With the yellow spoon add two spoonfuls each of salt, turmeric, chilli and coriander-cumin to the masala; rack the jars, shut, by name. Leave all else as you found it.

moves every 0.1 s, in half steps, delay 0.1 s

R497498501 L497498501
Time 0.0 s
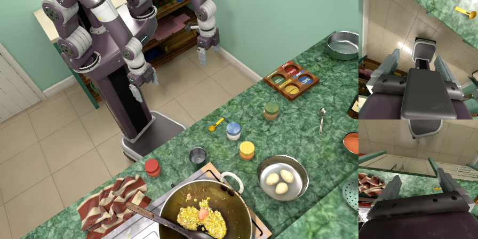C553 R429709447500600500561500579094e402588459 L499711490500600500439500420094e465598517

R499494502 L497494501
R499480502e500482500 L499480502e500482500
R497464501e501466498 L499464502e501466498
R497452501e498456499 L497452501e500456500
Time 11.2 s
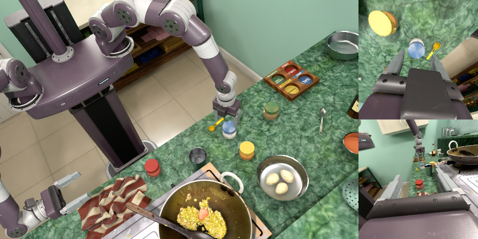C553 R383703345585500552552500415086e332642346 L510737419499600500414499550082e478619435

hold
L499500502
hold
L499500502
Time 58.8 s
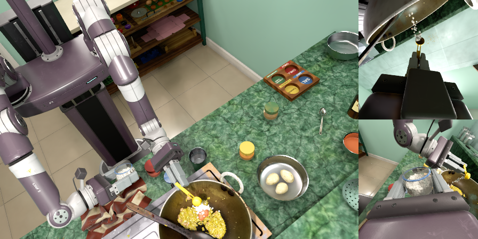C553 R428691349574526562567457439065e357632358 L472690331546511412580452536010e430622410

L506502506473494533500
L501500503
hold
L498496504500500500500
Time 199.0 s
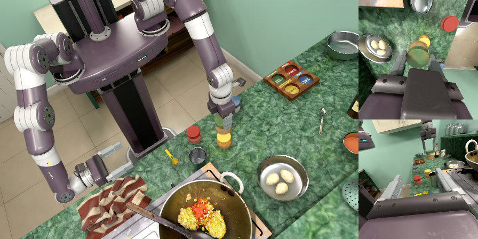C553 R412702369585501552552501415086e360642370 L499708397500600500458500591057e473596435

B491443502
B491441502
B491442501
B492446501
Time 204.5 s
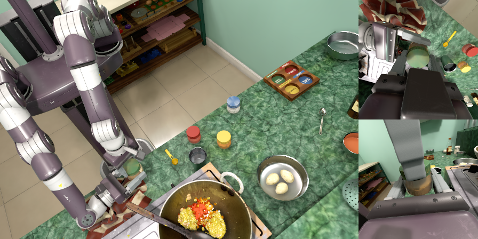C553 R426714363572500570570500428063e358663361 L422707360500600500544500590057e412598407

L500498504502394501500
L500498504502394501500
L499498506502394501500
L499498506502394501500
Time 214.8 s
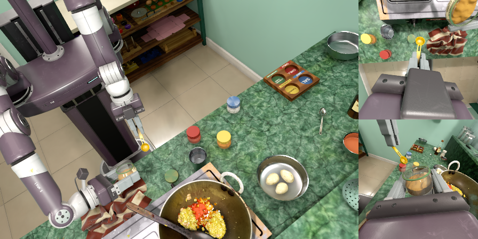C553 R429691349574526562567458439063e357633358 L430683378511594469405501468010e409571437

L454416439502516501500
L463434443505512503500
L481470456512508504500
L497502469516504504500
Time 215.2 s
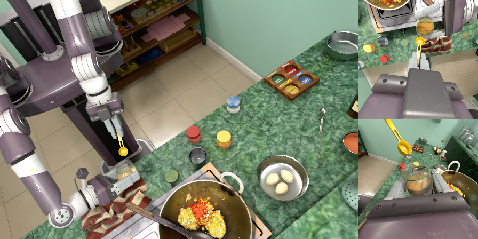C553 R429691349574526562567458439063e357633358 L422667365506596471402500479010e406569435

L501510485
L499504497502500501500
L498498504
hold
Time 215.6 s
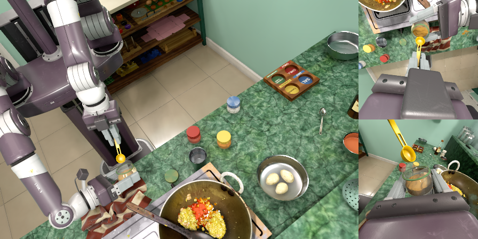C553 R429691348574526562567458439063e357633358 L422669362504597477402500480010e407571431

hold
hold
hold
hold
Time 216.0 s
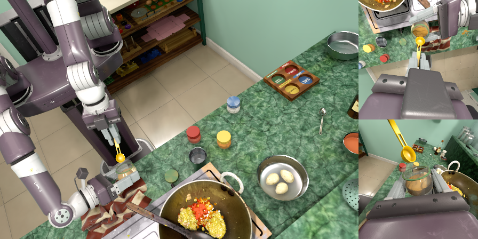C553 R429691349574526562567458439063e357633358 L422669362504597477402500480010e407571431

L502504496508500502500
L502512488515500501500
L502522479517500502500
L503528474512500502500
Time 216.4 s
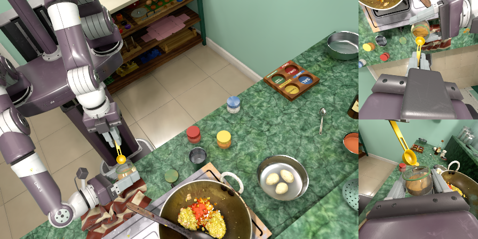C553 R429691349574527562567458439063e357633358 L422671360503599485402500480010e408576424

L501530478508500502500
L498526483504502500500
L496518491
L497508496500500500500
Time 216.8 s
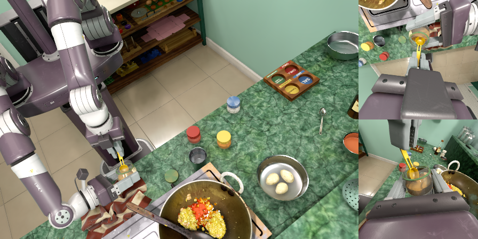C553 R429691348574526562567458439063e357633358 L423677355502600491402500480010e409582417

L501502494
L503500490
L504498488497500501500
L502494488496500500500
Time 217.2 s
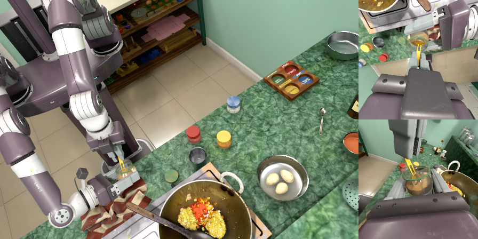C553 R429691349574526562567458439063e357633358 L423678353502600492402500480010e410583416

L503490490
L505490491
L506490494
L504490497
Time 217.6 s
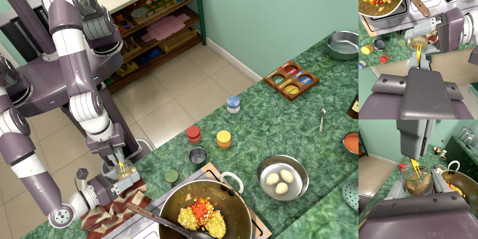C553 R429691349574526562567458439063e357633358 L424676350502599490402500480010e410584415

L503490504500498500500
L502490508502498501500
L500488509
L498486512
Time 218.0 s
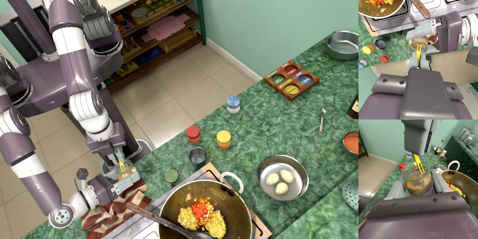C553 R429691349574526562567458439063e357633358 L425675350502600491402500479010e410583416

L497486514495500497500
L496488516486500497500
L495496522471500495500
L495504529456500492500
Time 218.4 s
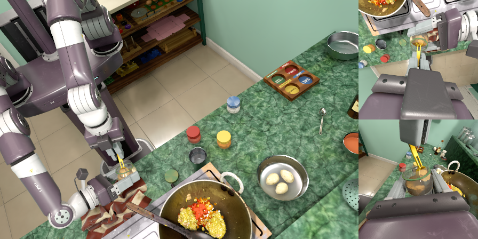C553 R429691348574526562567458439063e357633358 L424673353504598483402500479010e409577423

L495512534447500489500
L495516534440500488500
L494516531440500488500
L495512527442500489500
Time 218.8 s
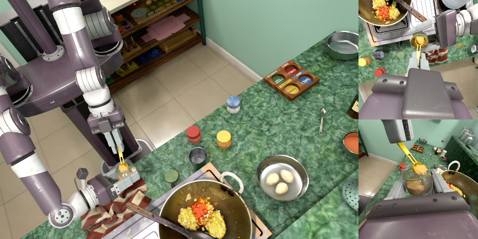C553 R429691349574526562567458439063e357633358 L423676360512583445402500479010e406574435

L494504524450500491500
L496498520461500492500
L498496512478500495500
hold
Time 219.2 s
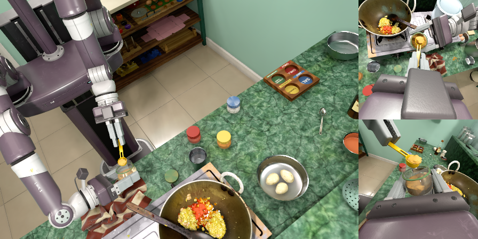C553 R429691349574526562567458439063e357633358 L422677364516562423402500479010e406578436

L499498502498500499500
hold
hold
hold
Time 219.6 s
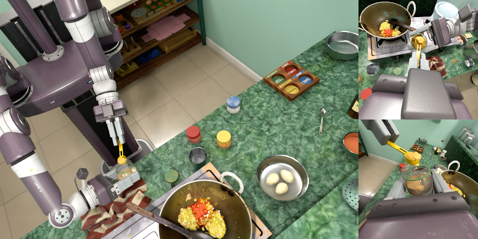C553 R429691349574526562567458439063e357633358 L422677365517559421402500479010e406579435

hold
L506484510500498500500
L519474515500494500500
L549482511500486500500
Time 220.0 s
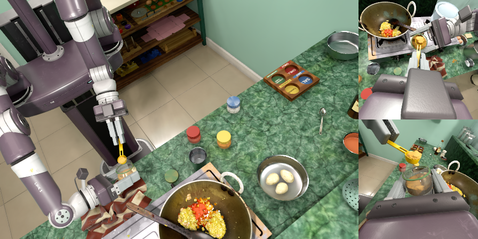C553 R429691349574526562567458439063e357633358 L423675366518559421402500478010e406576438

L578494503500480500500
L595500497500476500500
L598502492500476500500
L594508483497476501500
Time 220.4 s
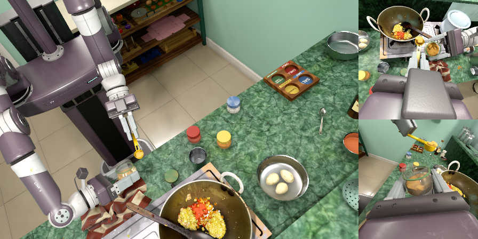C553 R429691349574526562567458439063e357633358 L440674366529559424407499464010e413578437

L584514471495478504500
L570524454494482506500
L557532437493486508500
L547538430491488509500
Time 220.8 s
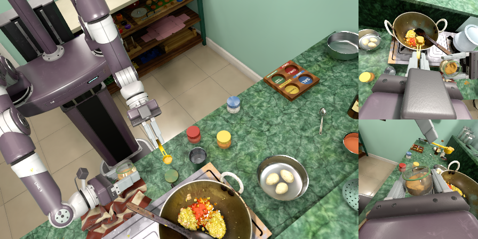C553 R429691349574527562567458439063e357633358 L458679358537558427413495451010e421586428

L541538429489488512500
L534538432482482520500
L527534437475476530500
L509524455461466547500
